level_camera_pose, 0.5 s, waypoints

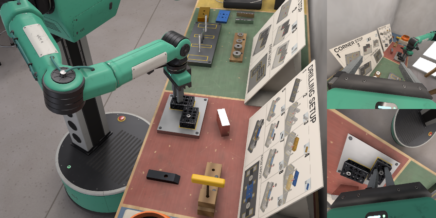R -5 831 924, 0 100 1, -44 0 90, 19. L 234 554 1342, 13 33 -93, -99 -3 -14, 110. Base. Camera 886, -5 69 72, 100 7 0
R499708481500600501456500590019 L559639586513533407401497486110 B500500500

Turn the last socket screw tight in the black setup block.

R499708481500600500475500597000 L559639586513533407401498486110
